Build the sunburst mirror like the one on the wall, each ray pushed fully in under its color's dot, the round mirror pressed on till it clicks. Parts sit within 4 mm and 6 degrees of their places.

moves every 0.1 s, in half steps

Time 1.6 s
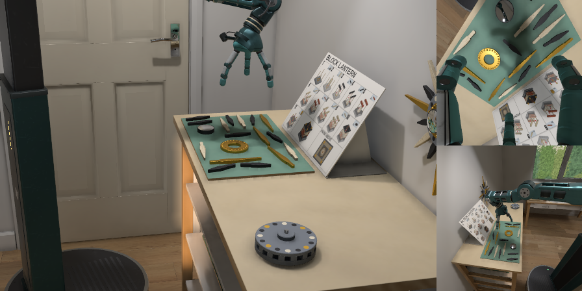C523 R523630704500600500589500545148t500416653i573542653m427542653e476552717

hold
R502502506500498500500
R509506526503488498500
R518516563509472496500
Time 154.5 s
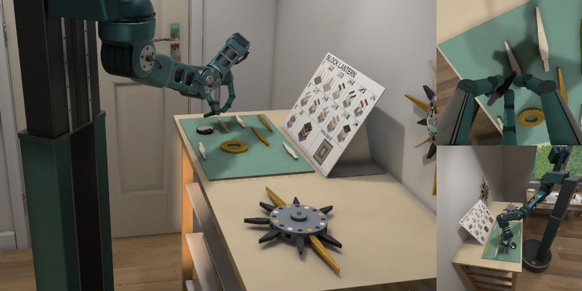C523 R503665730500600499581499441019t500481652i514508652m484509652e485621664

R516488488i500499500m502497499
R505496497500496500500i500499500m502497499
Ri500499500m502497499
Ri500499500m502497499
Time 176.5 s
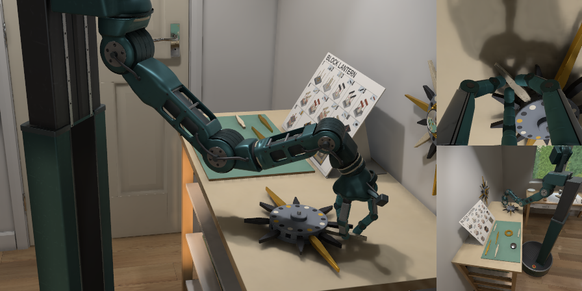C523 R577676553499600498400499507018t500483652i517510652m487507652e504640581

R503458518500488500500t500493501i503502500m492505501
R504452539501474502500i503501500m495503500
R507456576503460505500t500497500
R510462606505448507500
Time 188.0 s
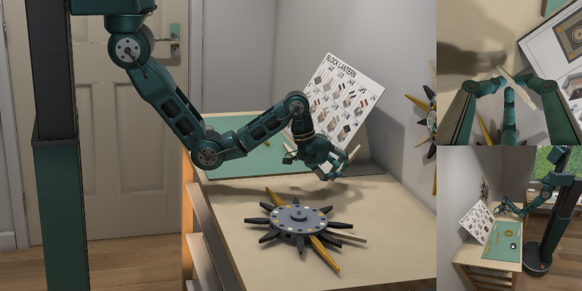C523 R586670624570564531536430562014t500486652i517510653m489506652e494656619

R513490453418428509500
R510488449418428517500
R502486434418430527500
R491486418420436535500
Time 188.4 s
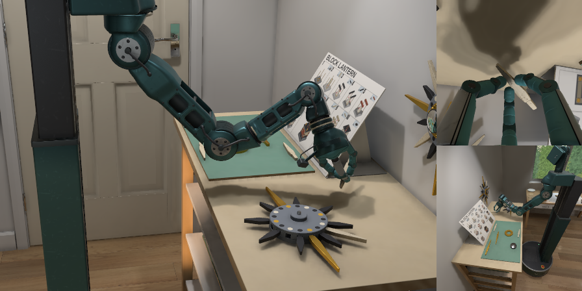C523 R586669611544588516497483599014t500486652i517510653m489506652e502649620

R478482397429448541500
R468482380441462545500
R459482370461480538500
R451484370481498528500
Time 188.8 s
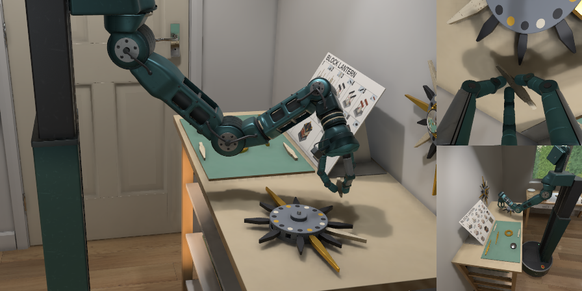C523 R578665584515598489474515595014t500486652i517510653m489506652e507644615

R442486371497512520500
R435484374505520514500
R427486380510524507500
R416490386512526506500
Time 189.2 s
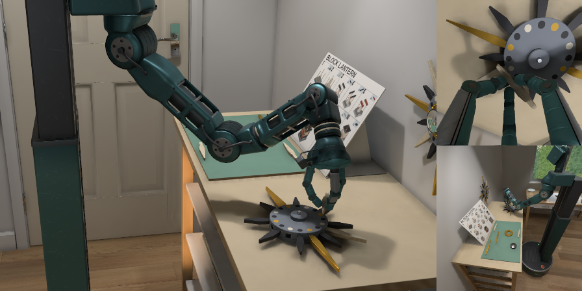C523 R562662557504600492488508599014t500486652i517510653m489506652e506642601

R408494391512524506500
R404498397511520505500
R405504405507518503500
R410506415504516502500
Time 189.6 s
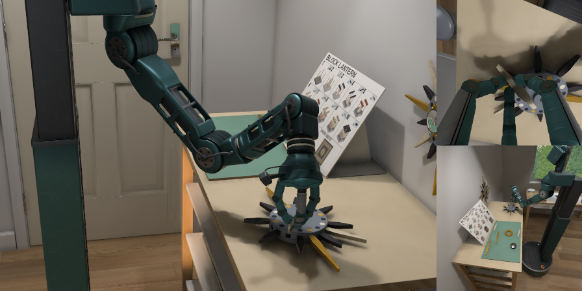C523 R541662536501600499503501600014t500486652i517510653m489506652e498643586

R433506437502510503500
R456506460501506502500
R479504481
hold
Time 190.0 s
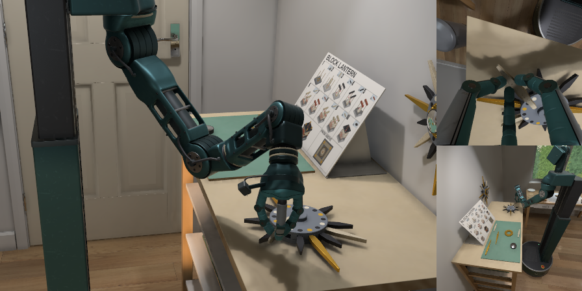C523 R533663528500600500506500600014t500486652i517510653m489506652e493644581

hold
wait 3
R501500502
hold
hold
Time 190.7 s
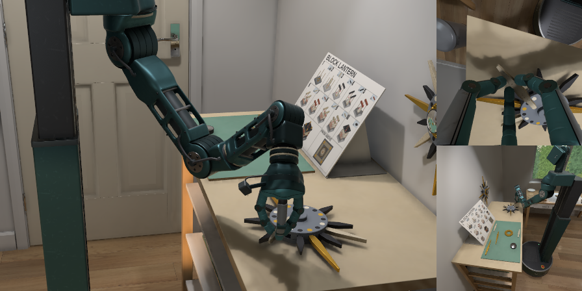C523 R533663529500600500506500600014t500486652i517510653m489506652e493644581

hold
R497514500504500499500
R496532498507500500500
R495550496507500500500
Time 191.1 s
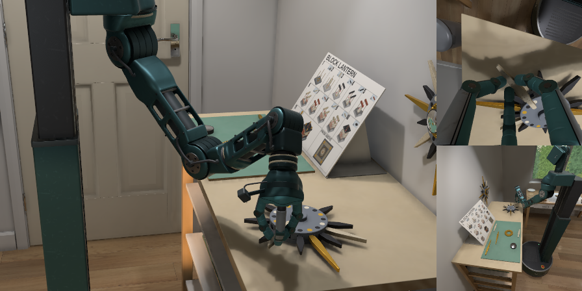C523 R533668528500600503506497600014t500486652i517510653m489506652e492645581

R498558497504500499500
R500546500503500500500
R500526503
R503510505
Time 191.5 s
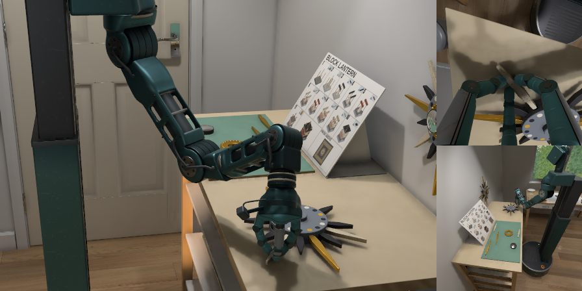C523 R533676529500600505506495600014t500486652i517510653m489506652e490647582

R504504509
R505502511
R508500514
R511500522
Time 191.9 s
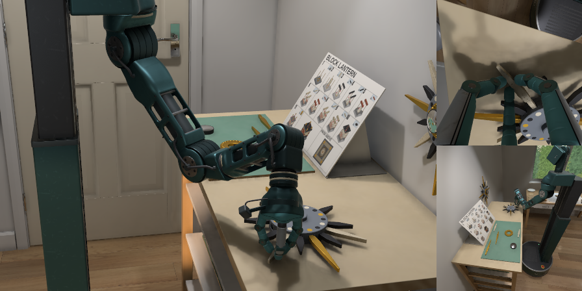C523 R534677531500600505506495600014t500486652i517510653m489506652e490648583

R514500530
R513500528
R512498523
R507498513
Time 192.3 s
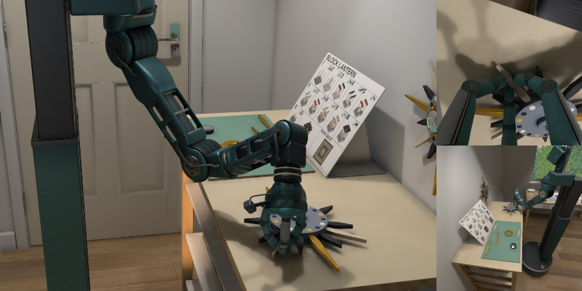C523 R537677537500600505506495600014t500486652i517510653m490506652e491649586

hold
hold
Rm501500499
R501496502t500497500i498499499m497502500
R501484502t500495500i500500499m494504500
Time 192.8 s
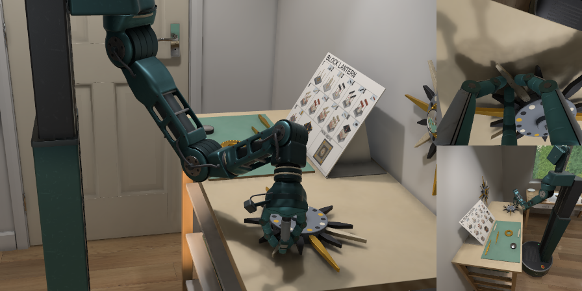C523 R537676537500600505506495600015t500485652i517510653m489506652e491649586

R501470504t500496501m495503501
R502458516496494498500t500493501i503502500m493504501
R506452535495486496500t500495500
R512452572493474497500
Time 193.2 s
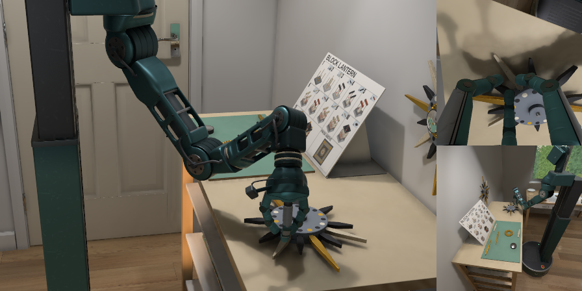C523 R538668540501600503501497600026t500478653i518511653m482510653e493648587

R517458603493464497500t500499500
R521474623493458497500
R520488628496456501500
R517498630497454502500
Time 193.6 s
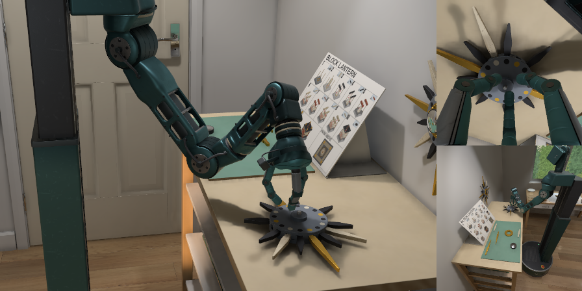C523 R542662565503600498472503596029t500477653i519511653m480511653e494653600

R514504630498454501500
R513508628498452501500
R510510631498452501500
R507510630498454501500
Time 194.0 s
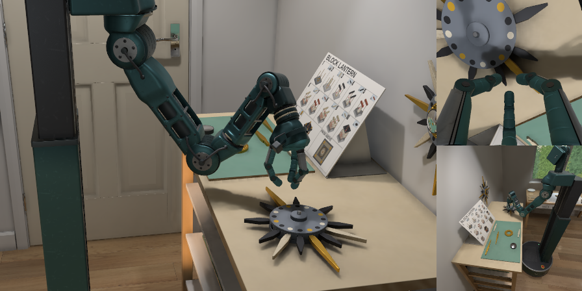C523 R545663593503600496440505580029t500477653i519511653m480511653e491658615

R504508630501456502500
R503506631501456502500
R500504630501456502500
R496504628502458503500
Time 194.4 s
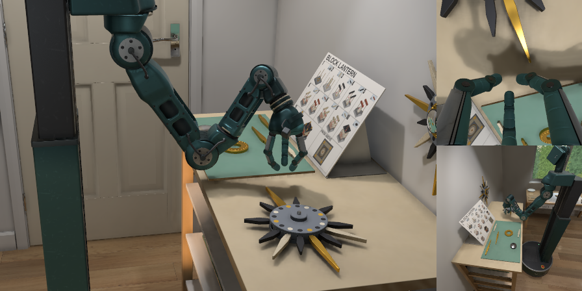C523 R546665621503600496417505556029t500477653i519511653m480511653e489659628

R494504630503460505500
R491500629503462505500
R490498630504464502500
R487498630504466502500
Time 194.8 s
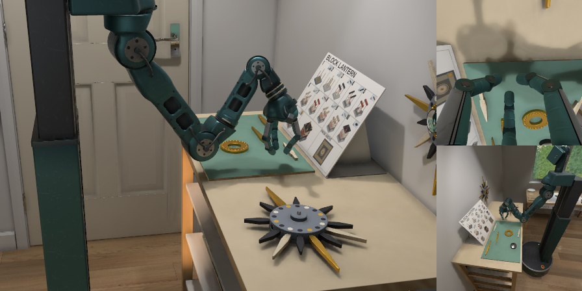C523 R544665650501600498404501530029t500477653i519511653m480511653e488658640

R484498629502466503500
R481496629502466503500
R481496629501466502500
R480494627503468500500
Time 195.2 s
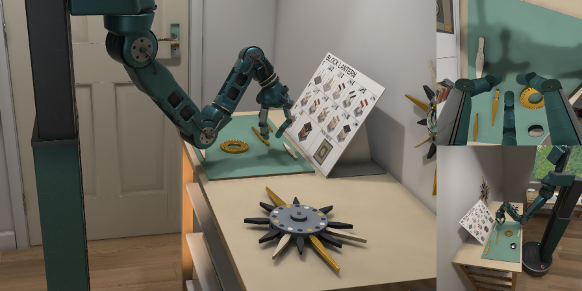C523 R540664678499600498400499504029t500477653i519511653m480511653e487654652

R478492627503470500500
R477492620503472498500
R479494608503474498500
R484496580503482498500
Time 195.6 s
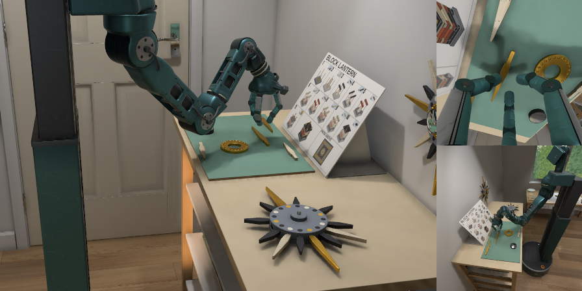C523 R536663704500600499401500483029t500477653i519511653m480511653e485648665

R489496550503490498500
R496498522502494499500
R499498506
hold
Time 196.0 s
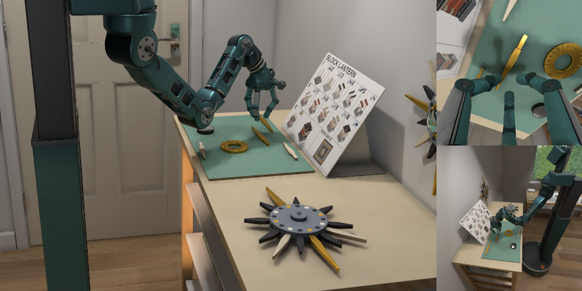C523 R534662711501600500403501477029t500477653i519511653m480511653e484646668

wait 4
R499500498
hold
hold
hold
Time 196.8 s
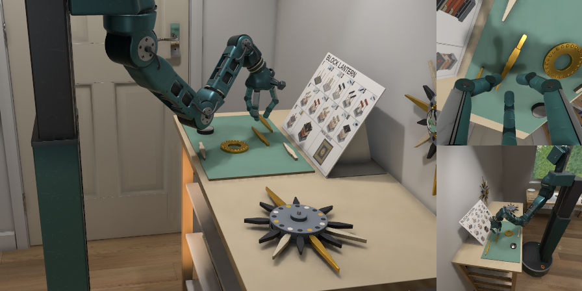C523 R534662711501600500403501478029t500477653i519511653m480511653e484647668

R502518499
R502540499501502502500
R502562499
R500572500
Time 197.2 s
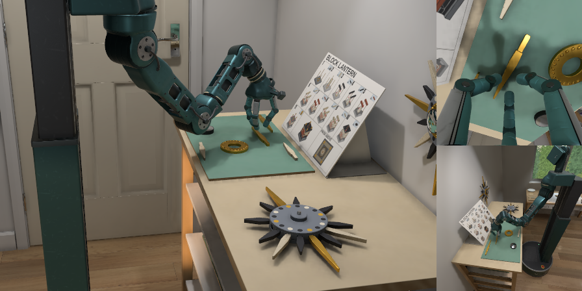C523 R534672711500600500402500478029t500477653i519511653m480511653e482650665

R500558500
R500536500
R500516500
hold
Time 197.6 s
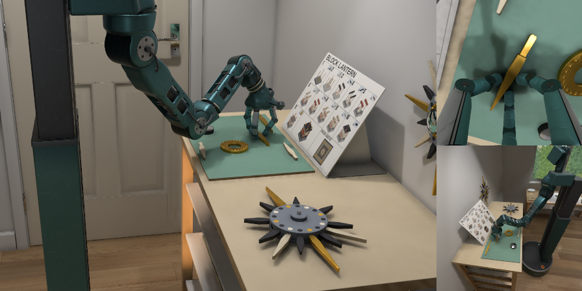C523 R534678711500600501402500478029t500477653i519511652m480511653e480652663

Rt500505500i496497500m505497500
hold
Rt500506500
Rt500501500i496497500m505497500
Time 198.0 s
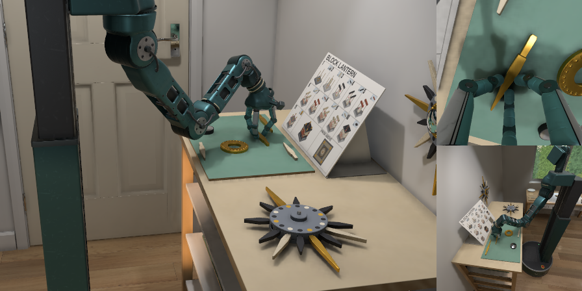C523 R535678711500600501402500478021t500481653i516509653m484509653e480653663

Ri495497500m500500499
hold
Ri495497499
R500506500t500503499i498499499m502499500
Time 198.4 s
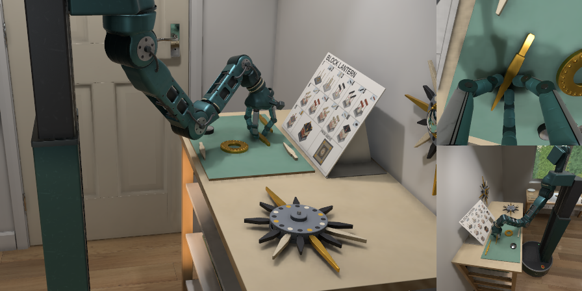C523 R534678710500600501402500478019t500480653i513508653m484509652e480653663

Rt500505498i496498498m504497499
Ri497498498
hold
Rm502499499
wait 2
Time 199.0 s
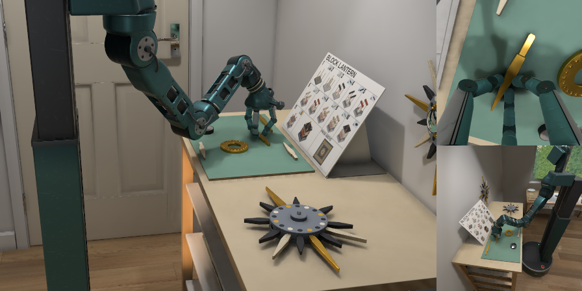C523 R535678711501600501402501478017t500481653i513507652m486508652e479653662

R500488500
R502472496498504501500
R516460471500518503500
R530460439500536503500
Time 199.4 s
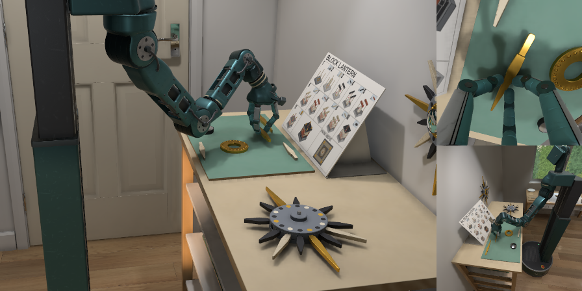C523 R537673706499600500401499488017t500480653i513507652m486508652e481651663

R545468409498548504500i498497499m502498499
R554476390496554505500i498497499m502498499
R557484380496558505500i498497499m501498499
R554488380497556502500i498497499m501498499
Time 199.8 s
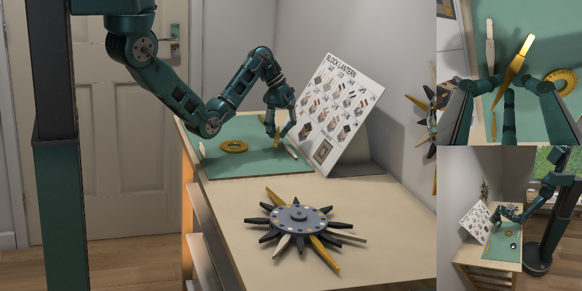C523 R548668682496600500404496528017t500480653i513507652m486508652e490649657

R553488378497554502500i498497499m501498499
R552488377495554503500i499497498m501498499
R552490377495552503500i498497498m501498499
R551492375497550502500i499497499m501498500
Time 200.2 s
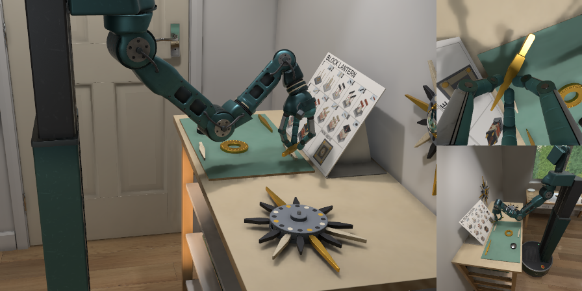C523 R559666656494600500423495563017t500480653i513507652m486508652e499647647

R549492376497546500500i499497499m501498499
R549494376496542501500i499497499m501498499
R549494376496540501500i498497499m501498499
R549496376496538501500i498497499m501498499
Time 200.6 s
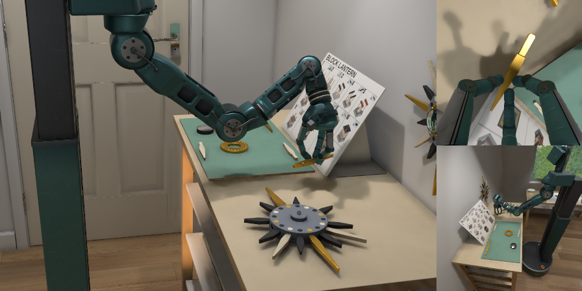C523 R569664629493600500447496585017t500480653i513507652m486508652e508642635

R549498376496532498500i498497499m501498499
R549498376496528498500i498497499m501498499
R548496375498526497500i498497499m501498499
R546496376498524494500i498497499m501498500
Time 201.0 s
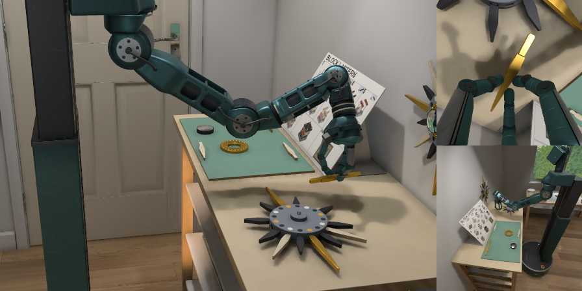C523 R580664601494600500466498594017t500480653i513507652m486508651e516633621

R543496381497520492500i498497499m501498500
R538498394497514492500i498497499m501498500
R526498423500510493500i498497499m501498499
R517498451501506494500i498497499m501498499
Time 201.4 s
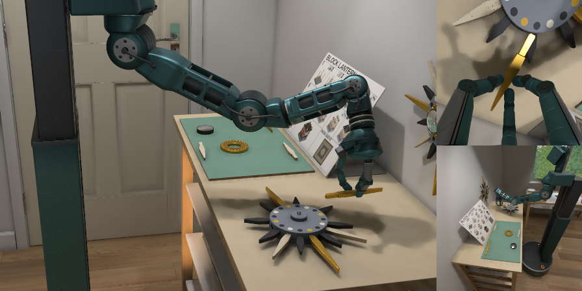C523 R586664581498600500476499597017t500480653i513507653m486508652e520624609

R508498477i498497498m501498499
R504498495i498497498m501498499
R501500502499500498500i498497498m501498499
Ri499497499m501498499
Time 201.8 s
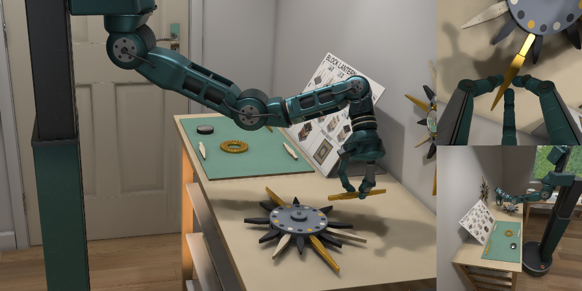C523 R587663579499600500477500597017t500480653i512507652m486508652e521622608

Ri499497499m501498499
Ri499497499m501498499
Ri498497499m501498499
Ri498497499m501498499
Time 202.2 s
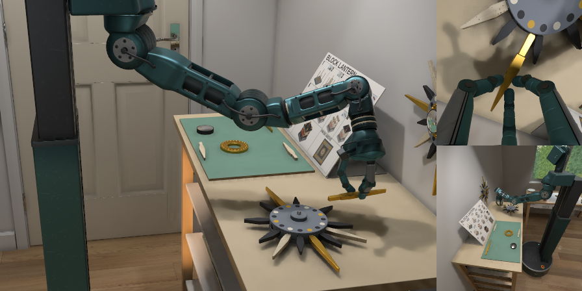C523 R587663579499600500477500597017t500480653i513507652m486508651e521623608

Ri498497499m501498500
Ri498497499m500498500
Ri498497499m501498500
Ri498497499m501498499
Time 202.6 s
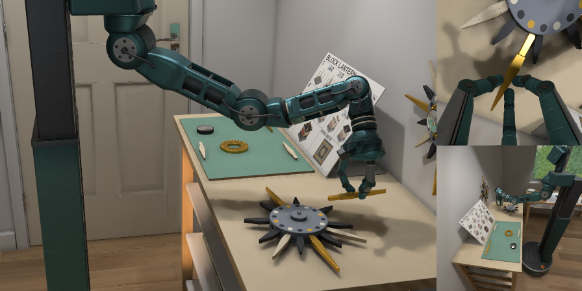C523 R587663579499600500477500597017t500480653i513507652m486508652e521623608

Ri498497499m501498499
R501508502i498497499m501498499
R501522502499500498500i498497499m501498500
R501540502i498497499m501498500
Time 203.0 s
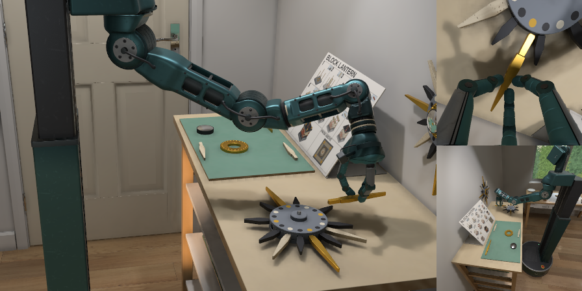C523 R587667579500600499477501597017t500480653i513507653m486508652e520624608

R501556502499500498500i498497498m501498499
R498556501i498497499m501498499
R497538500i498497499m501498499
R496518498i499497499m501498499
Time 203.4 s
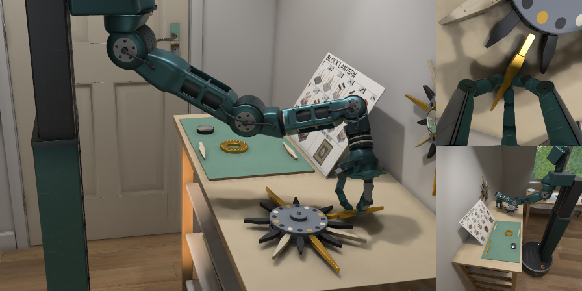C523 R587676579500600499477501597017t500480653i513507653m486508652e519627608

R492506496i498497498m501498499
R489500495i498497498m501498499
R488500497i498497499m501498500
R481500494i499497499m501498499
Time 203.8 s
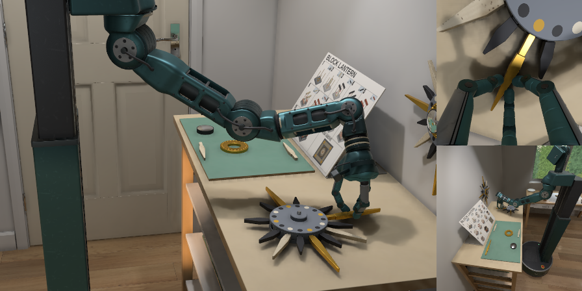C523 R585677579500600499477501597017t500480653i513507652m486508652e517630608

R473500490i499497499m501498499
R469500490i498497499m501498499
R471500491i498497499m501498500
R481500494i498497499m501498500
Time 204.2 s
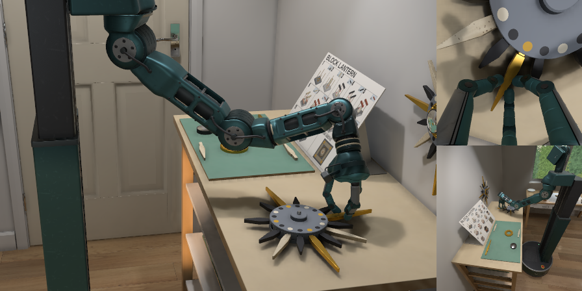C523 R579677576501600499477501597017t500480653i513507652m486508652e512636607

R492500499i498497498m501498499
Ri499498499m501498499
Ri499498499m501498499
Ri499498499m501498499
Rt500502499i499499499m500499499
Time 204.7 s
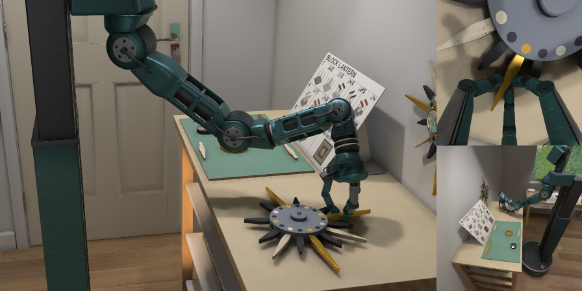C523 R578677576500600499477501597017t500480653i512507652m486508652e512637607

R499498498t500499500i499500500m501500500
R499490498i501501500m499500500
R500474500t500499500i502501500m498501500
R499464513499498498500i501501500m499501500
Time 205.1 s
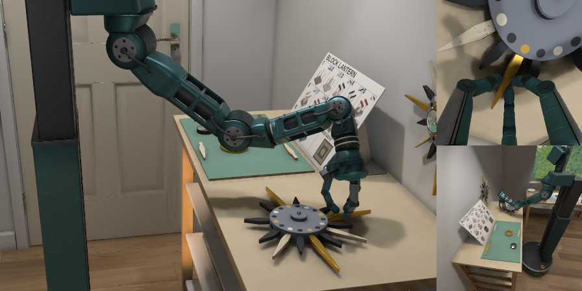C523 R578674576500600499477501597019t500479653i513508652m486508652e512637607

R499460533497496500500t500497499i506504500m495503500
R494466563498490501500t500498499
R491474600500484503500m496502501
R488486624502480506500
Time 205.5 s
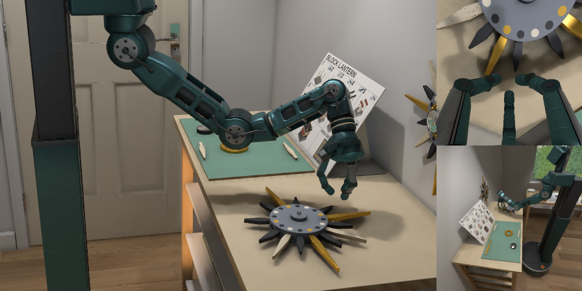C523 R577667589500600498470502595028t500476652i518511652m481511652e512638614

R487494633502476506500t500501500
R485498634502472506500
R482498633502470503500
R479498633502470503500
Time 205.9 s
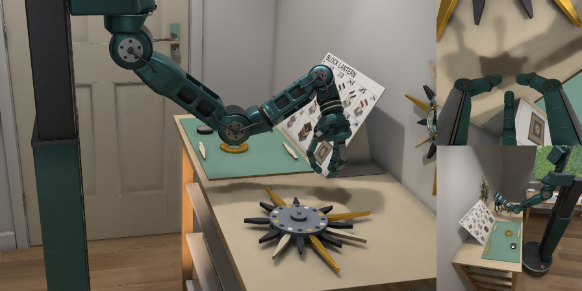C523 R574666618497600498451500587028t500477652i519511652m480511653e510641629

R479500633502468503500
R478500634502464503500
R474500632501464502500
R474500632503462500500
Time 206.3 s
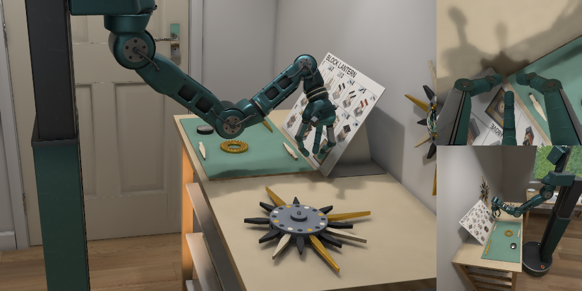C523 R569666647496600498431499572028t500477652i519511652m480511653e506642643

R473498630503460500500
R470498630501460502500
R467498629501458502500
R465498630501456502500
